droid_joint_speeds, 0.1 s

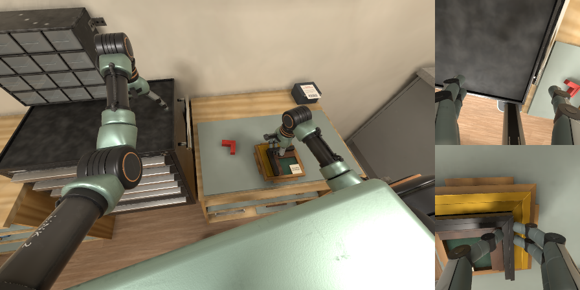R joints -1 34 102 34 -94 16, 436 -400 885, 9 0 -100, 98 -16 9, 12, tips 0 -14 144, 12 15 145, -12 15 145. L joints 56 -16 58 -10 -115 99, 638 92 1082, 0 0 -100, 0 -100 0, 126, tips 0 75 145, 12 -74 147, -12 -74 147. Torso joints 808. Base. Camera 121 -23 1556, 52 -17 -84, -31 -95 0

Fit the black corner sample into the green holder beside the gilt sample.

[0.00, -0.02, -0.04, -0.02, 0.03, -0.03, 1.00, 0.000, 0.000, 0.000, 0.000, 0.000, 0.000, 0.000, 0.000, 0.000, 0.00, 0.00, 0.00, 0.00, 0.00, 0.00, 0.00, 0.000, 0.000, 0.000, 0.000, 0.000, 0.000, 0.000, 0.000, 0.000, 0.000, 0.000, 0.000, 0.00]
